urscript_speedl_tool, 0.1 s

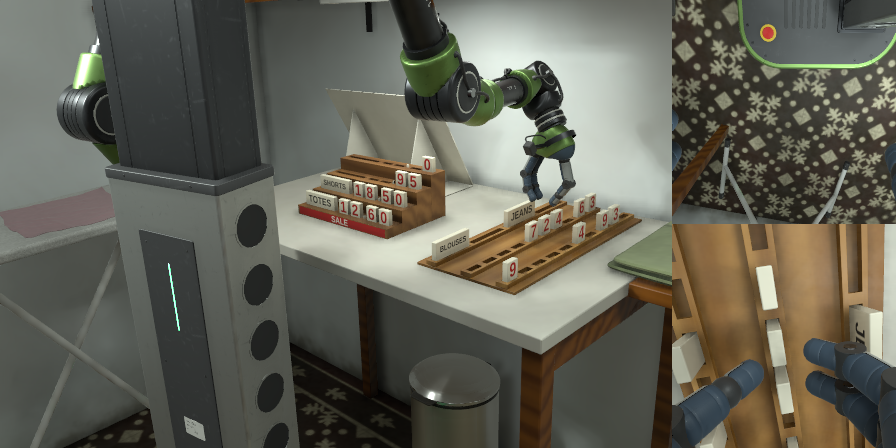R 413 441 1372, -10 99 5, -63 -11 77, 26, tips 0 -22 145, 12 21 147, -12 21 147. L -293 625 1293, 2 100 2, -67 3 -74, 126, tips 0 75 145, 12 -74 147, -12 -74 147. Base. Camera 1398, -2 33 94, 100 7 0

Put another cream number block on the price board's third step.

speedl(in_tool([0.001, -0.005, 0.029, 0.08, 0.18, 0.02]), a=5) # right
rq_move(204) # right
set_thumb([0.000, 0.000, 0.000]) # right
set_index([0.000, 0.000, 0.000]) # right
set_middle([0.000, 0.000, 0.000]) # right
speedl(in_tool([0.000, 0.000, 0.000, 0.00, 0.00, 0.00]), a=5) # left
rq_move(0) # left
set_thumb([0.000, 0.000, 0.000]) # left
set_index([0.000, 0.000, 0.000]) # left
set_middle([0.000, 0.000, 0.000]) # left
set_base([0.000, 0.000, 0.00])
